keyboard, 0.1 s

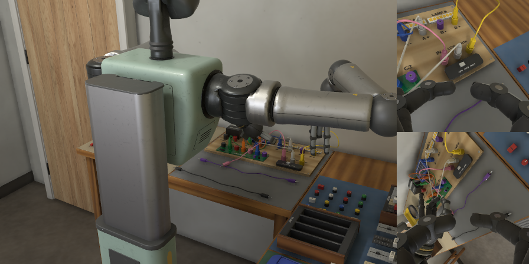R 371 593 1355, -11 80 58, 19 59 -78, 16, tips 0 -18 129, 23 103 129, 0 16 131, -23 98 133. L 270 717 1527, 73 65 23, 39 -12 -91, 16, tips 0 18 129, 23 -103 129, 0 -16 131, -23 -86 142. Base. Camera 849, -1 40 92, 100 3 0

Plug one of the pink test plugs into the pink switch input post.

R> a16 f12 w14 k4 q1 x1 L> a22 r11 w8 k3 q2 j1 x1 ring 0 -1 -1 B 0 0 -0.1
